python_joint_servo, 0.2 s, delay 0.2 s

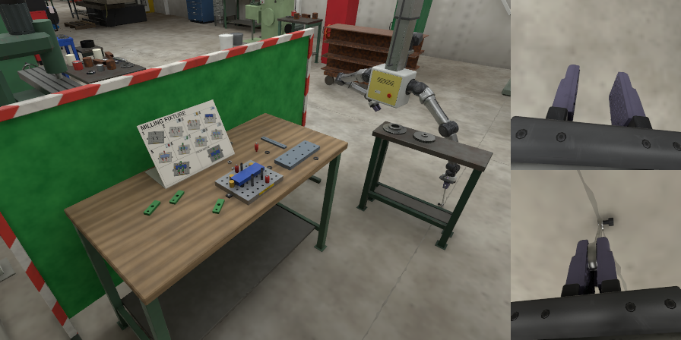R joints -25 60 -43 51 90 -24 -23, -12 -680 211, -19 -10 -98, 4 99 -11, 7. L joints 23 70 -66 121 102 -35 109, 301 223 488, 0 -76 -65, -100 0 0, 36. Torso joints 22. Base. Camera -2423 -1284 1739, 50 65 -57, 79 -62 -1
right.servo_j([-0.434, 1.041, -0.758, 0.893, 1.572, -0.412, -0.409])
right.gripper.move(0.007)
left.servo_j([0.397, 1.230, -1.152, 2.112, 1.772, -0.613, 1.907])
left.gripper.move(0.036)
torso.move(0.022)
base.move(0.000, 0.000, 0.000)

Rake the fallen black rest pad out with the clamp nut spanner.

right.servo_j([-0.424, 1.082, -0.862, 1.000, 1.453, -0.358, -0.191])
right.gripper.move(0.000)
left.servo_j([0.397, 1.228, -1.152, 2.110, 1.772, -0.613, 1.905])
torso.move(0.023)
